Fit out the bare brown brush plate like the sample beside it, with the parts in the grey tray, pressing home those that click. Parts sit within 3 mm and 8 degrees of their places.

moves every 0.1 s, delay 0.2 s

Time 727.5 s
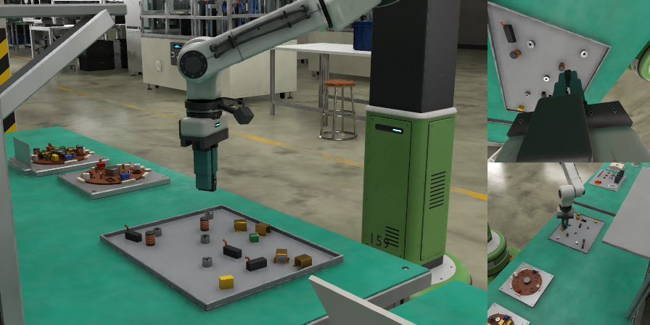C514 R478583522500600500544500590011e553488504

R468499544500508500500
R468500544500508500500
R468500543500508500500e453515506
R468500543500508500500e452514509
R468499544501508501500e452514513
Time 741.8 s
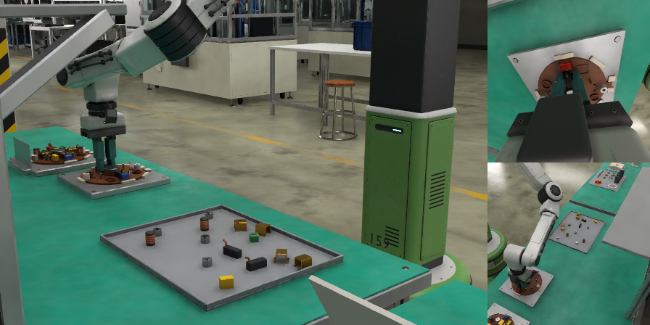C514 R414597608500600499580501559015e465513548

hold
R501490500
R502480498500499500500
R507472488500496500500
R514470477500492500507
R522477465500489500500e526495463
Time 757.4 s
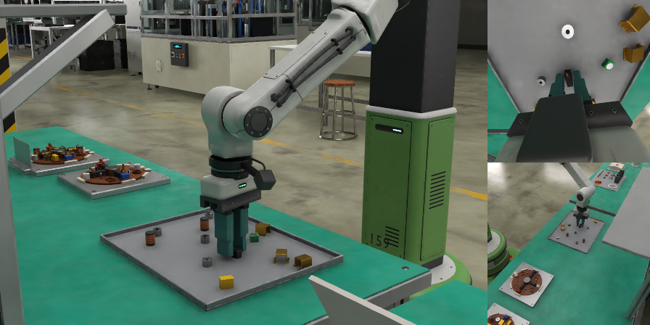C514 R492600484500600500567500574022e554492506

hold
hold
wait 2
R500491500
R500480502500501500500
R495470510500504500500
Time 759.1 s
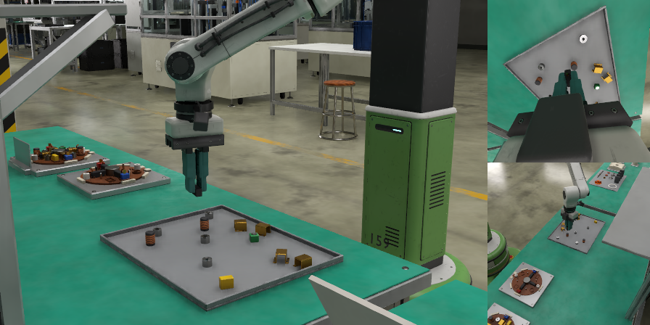C514 R474583517499600500594501534011e543482499

R476499546500519500500
R476499545500519500500
R476500545500519500500
R476500546500519500500
R476499545500518500500
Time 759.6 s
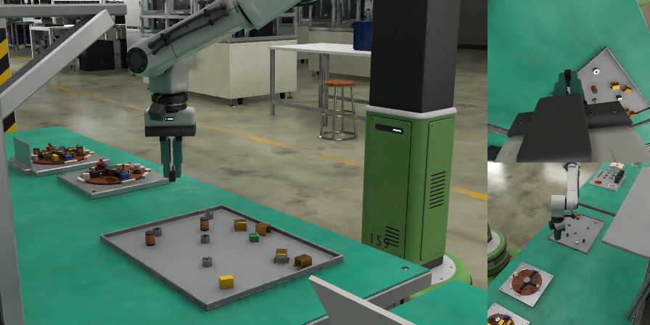C514 R461583542500600500600500499011e521487499

R476499545500518500500
R476500545500519500500
R476500546500519500500
R476499545500519501500
R476499545501519501500e454503528
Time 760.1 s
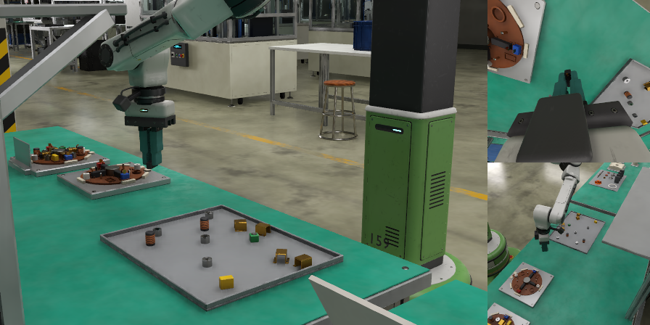C514 R447583567500600500593500464011e495492507

R476500545501519500500
R476500545500519500500
R477502545500518501500
R479507540500516501500
R483512532500513500500
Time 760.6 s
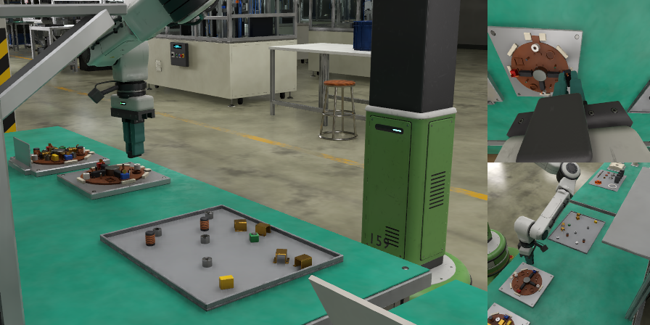C514 R434583592500600500574500433011e471495524

R490514519500508500500
R496513506
R499508500
hold
hold
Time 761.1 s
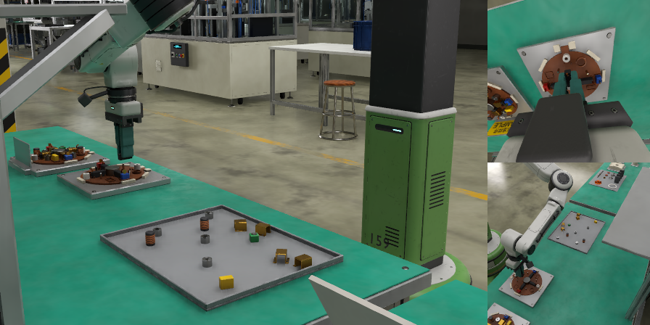C514 R427589605500600500560500420011e461498537

hold
hold
hold
R501500499
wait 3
R500501501
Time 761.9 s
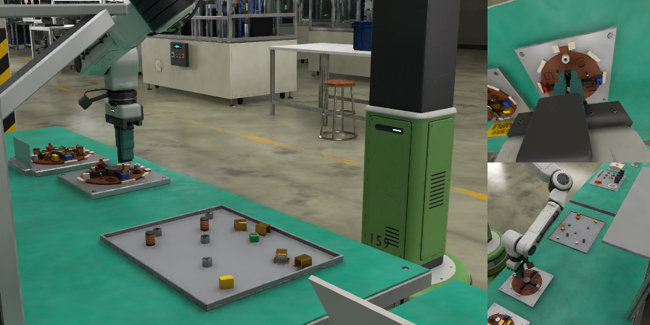C514 R427590605500600500560500420011e461499537

R501503501
R501504501
R501505500
R500505500
R500505500
R500505501
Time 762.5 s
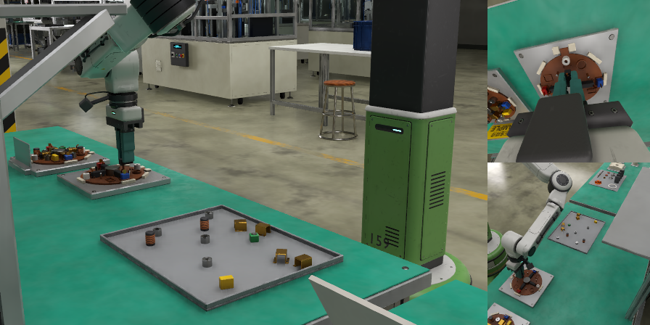C514 R427592605500600500560500420011e461500538

R501506501
R500506500
R500505500
R500505500
R501504500
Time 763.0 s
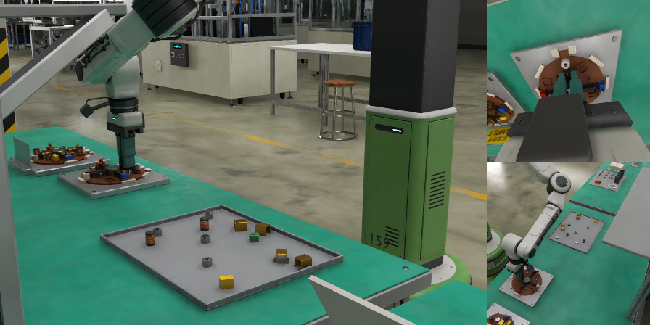C514 R427595606500600500560500420011e462502539

hold
hold
R500501500500500500510
R500500500500500500504
hold
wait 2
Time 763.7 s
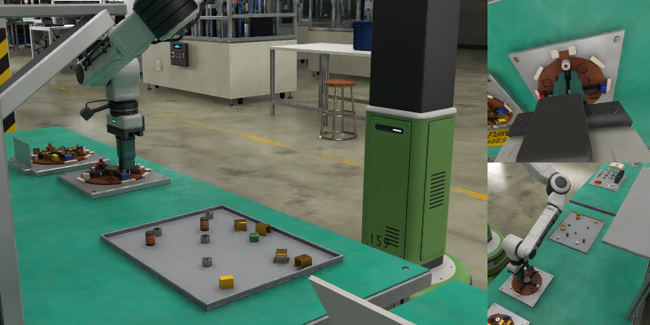C514 R427597606500600500560500420014e462502539

hold
hold
hold
R500491500
R501482498e497488493
R507474489500499500500
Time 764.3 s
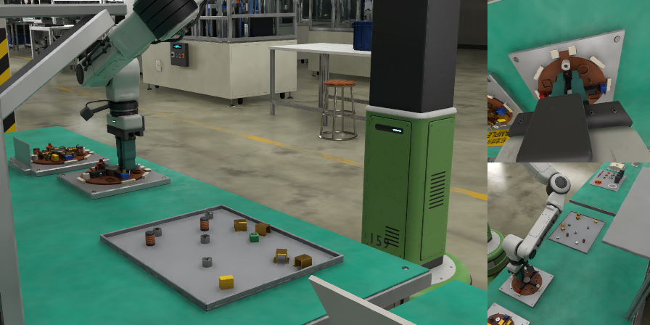C514 R427597606500600500560500420015e462502539

R514471479500497500511
R522478468500494500500
R527488460500493499500
R529495457500492499500
R529498456500492500500e537488465
